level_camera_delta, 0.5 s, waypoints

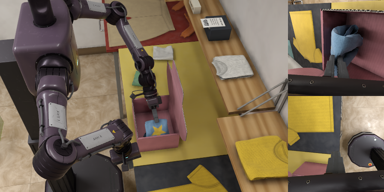R -65 1160 643, 17 99 2, -96 17 -24, 0. L 51 1247 941, 21 78 -59, -8 61 79, 6. Base. Camera 1397, -1 75 66, 100 1 0

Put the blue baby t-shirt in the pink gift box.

R500500500500500500500 L490550581523501506500 B500500500
